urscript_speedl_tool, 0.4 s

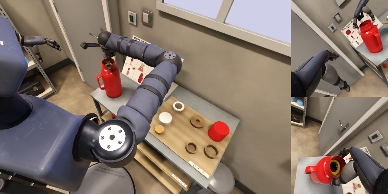R -197 550 705, 1 100 0, -22 1 98, 85, tips 14 -5 124, 24 94 125, 6 97 126, -10 41 60, -21 39 54. L -533 526 730, 19 97 17, -72 26 -65, 96, tips 15 12 123, 21 -106 124, 4 -106 125, -13 -107 122, -28 -104 102. Camera 817, 2 78 63, 100 -3 0

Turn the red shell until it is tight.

speedl(in_tool([0.000, -0.001, 0.000, 0.01, 0.00, -1.60]), a=5) # right
rq_move(25) # right
set_thumb([0.003, -0.002, 0.000]) # right
set_index([0.000, 0.006, 0.002]) # right
set_middle([0.000, 0.000, 0.000]) # right
set_ring([0.000, -0.003, 0.008]) # right
set_little([-0.001, 0.000, 0.007]) # right
speedl(in_tool([0.000, 0.000, 0.000, 0.00, 0.00, 0.00]), a=5) # left
rq_move(0) # left
set_thumb([0.000, 0.000, 0.000]) # left
set_index([0.000, 0.000, 0.000]) # left
set_middle([0.000, 0.000, 0.000]) # left
set_ring([0.000, 0.000, 0.000]) # left
set_little([0.000, 0.000, 0.000]) # left
